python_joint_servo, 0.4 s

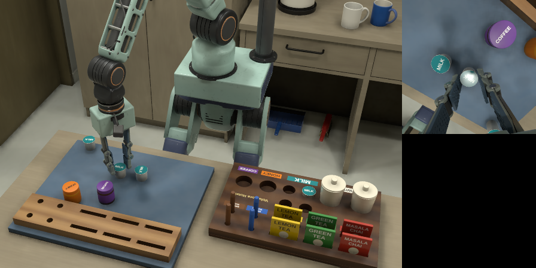R joints 22 27 3 115 -2 38 -68, 441 -142 60, 0 1 -100, 77 -64 0, 34. Torso joints 338. Base. Camera 1372 365 965, -76 -23 -61, -29 96 0
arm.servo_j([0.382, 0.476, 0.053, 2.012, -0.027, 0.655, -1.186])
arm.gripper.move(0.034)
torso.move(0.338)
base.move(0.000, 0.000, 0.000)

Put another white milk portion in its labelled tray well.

arm.servo_j([0.380, 0.449, 0.053, 2.010, -0.024, 0.683, -1.178])
arm.gripper.move(0.029)
